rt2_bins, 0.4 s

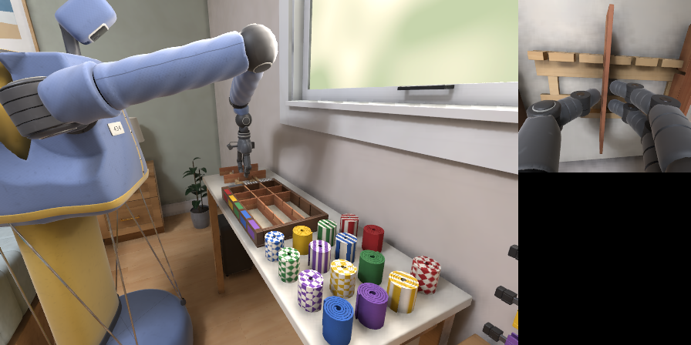R 594 252 51, -1 7 -100, -20 98 7, 12, tips 0 -18 176, 15 17 178, -15 17 178. Base. Camera 530 -929 434, 11 94 -31, 99 -12 -3

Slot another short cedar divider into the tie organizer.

0 128 128 128 128 128 128 247 128 130 128 128 125 128 128 124 128 128 128 128
